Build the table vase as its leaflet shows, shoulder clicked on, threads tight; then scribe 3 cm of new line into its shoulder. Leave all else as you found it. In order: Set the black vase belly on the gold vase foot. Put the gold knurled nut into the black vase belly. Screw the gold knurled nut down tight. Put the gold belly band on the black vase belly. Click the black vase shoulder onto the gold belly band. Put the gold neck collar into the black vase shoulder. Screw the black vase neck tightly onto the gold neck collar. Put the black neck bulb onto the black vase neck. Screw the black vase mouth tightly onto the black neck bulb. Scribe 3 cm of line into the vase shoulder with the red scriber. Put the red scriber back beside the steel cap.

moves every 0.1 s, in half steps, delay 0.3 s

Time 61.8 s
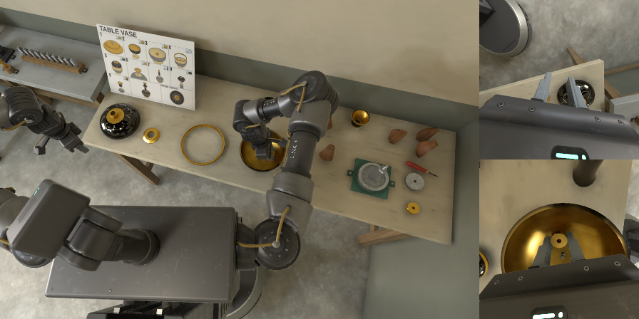C569 R519762351533594498494500400030e541657348 L345732348500600500431500572031e302644310

R475466504490420527500e573486464
R476468502487420525500e568494465
R478470499485426521500
R484476498487444515500
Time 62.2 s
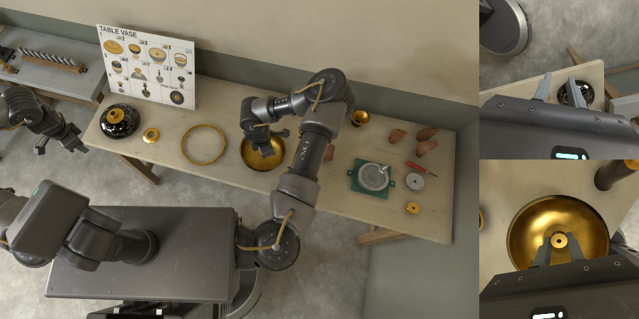C569 R514755351516598506538499408030e549650344 L345732348500600500431500572031e302644310

R488486499491466509500
R496494499496486505500
R497498500499496502500
R500500500
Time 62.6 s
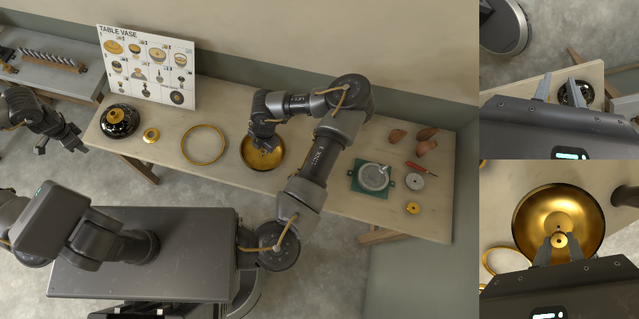C569 R510749351501600501576499435030e559648338 L345732348500600500431500572031e302645310

hold
hold
R500504500
R500512500
R501528498
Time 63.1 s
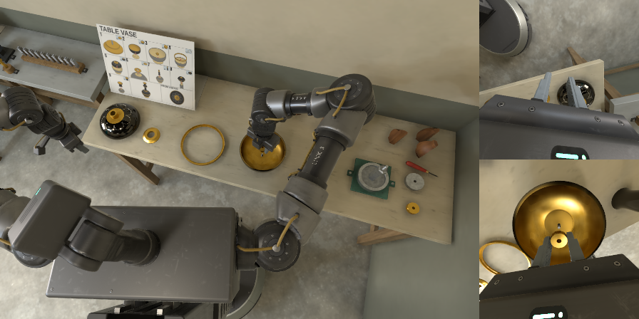C569 R510749351500600500578500438030e560648338 L345732348500600500431500572031e302645310

R501540498
R500544500502500501500
R500540500
R500532497
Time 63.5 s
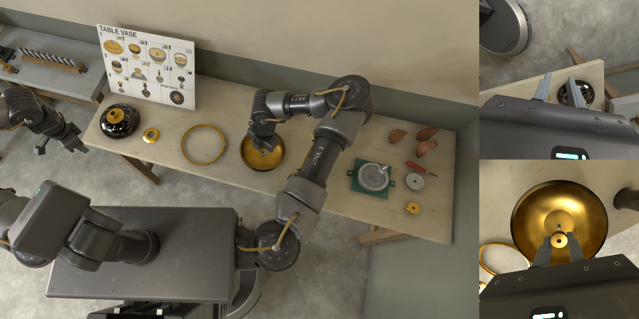C569 R510752351500600499578499437030e560650339 L345732348500600500431500572031e302645310

R498522499
R500516500
R500514500
R500514500
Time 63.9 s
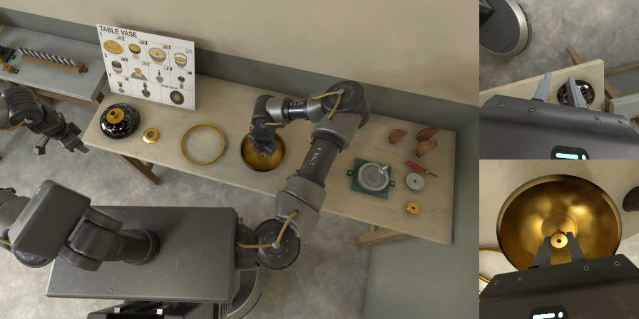C569 R510760351500600500578500437030e559657340 L345732348500600500431500572031e302645310

R500514500
R500510500
R500506500
hold
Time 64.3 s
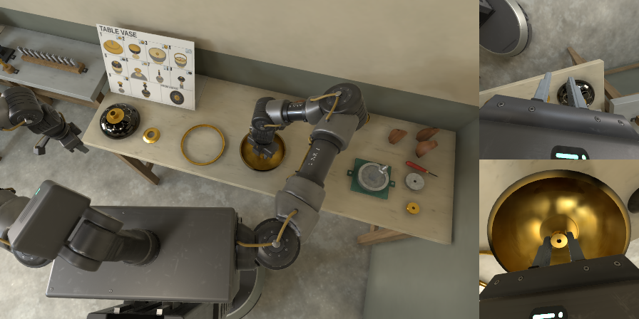C569 R510764351500600500578500437030e559659340 L345732348500600500431500572031e302645310

hold
hold
R500502500500544500500
R500502500500588500500e502508501
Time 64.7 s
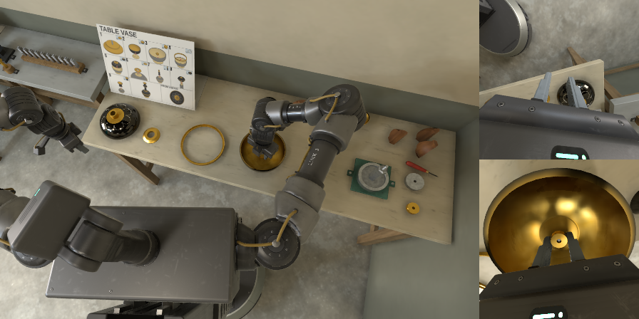C569 R510765351500600500578500437030e559660340 L345732348500600500431500572031e302645310

R500502500500610500500
R501502498500612500500
R501502498500612500500
R501502498500610500500e504510498
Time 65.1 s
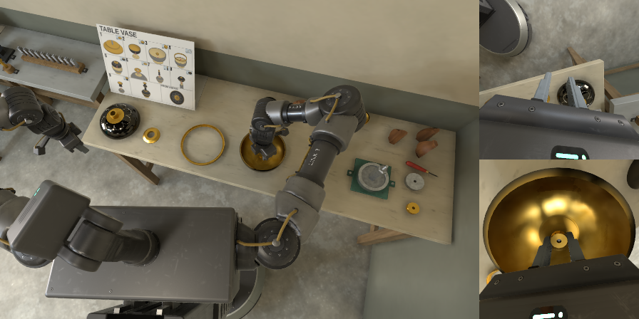C569 R510765351500600500548500413030e559661340 L345732348500600500431500572031e302645310

R501502498500612500500
R501502498500612500500
R500502497500612500500
R500502497500610500500
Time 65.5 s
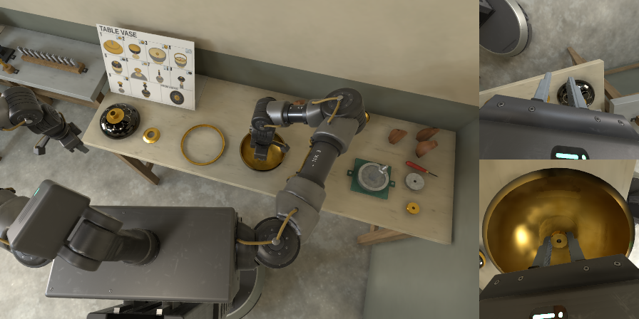C569 R510765351500600500462500407030e560664339 L345732348500600500431500572031e302645310

R500502497500610500500e501510498
R500502497500610500500
R500502497500612500500
R500502497500612500500
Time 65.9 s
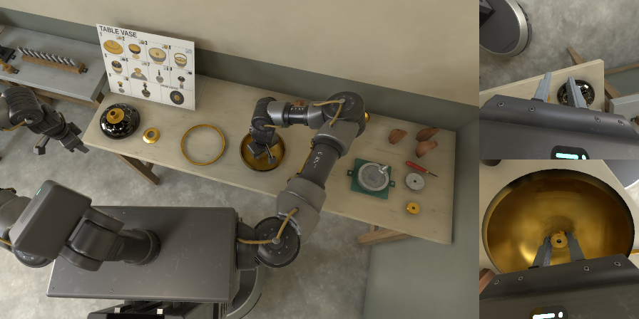C569 R510765352500600500412500453030e561666338 L345732348500600500431500572031e302645310

R500502497499612502500e502512497
R500502497499610502500
R500502497500612500500
R500502497500612500500
